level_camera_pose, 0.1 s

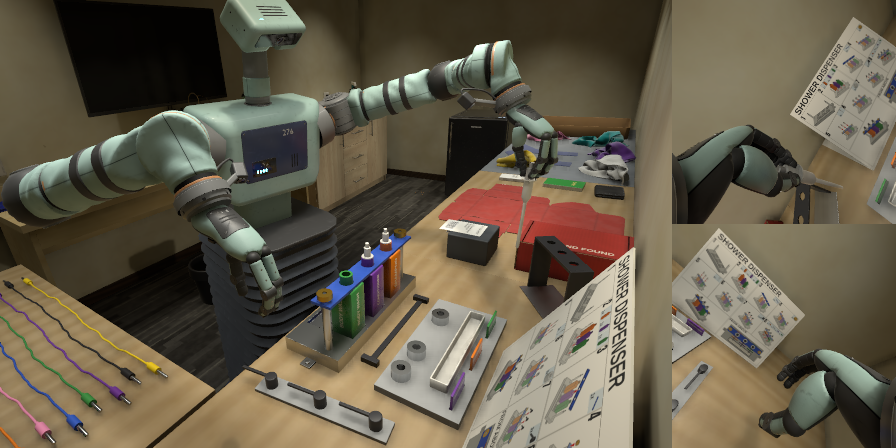R -114 262 398, 2 100 0, 71 -1 -71, 42, tips 13 12 104, 20 67 105, 5 67 105. L 333 209 672, 1 100 0, -63 1 78, 5, tips 13 -31 105, 20 -47 105, 6 -49 106. Base. Camera 544, -2 40 92, 100 6 0
R472565349502600500571499429042t500500500i500500500m500500500 L583552418501600500437501578005t500500500i500500500m500500500 B500500500

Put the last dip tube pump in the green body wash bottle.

Rt500499500 L570551417500600500441500581000t500483494i499507497m499510495
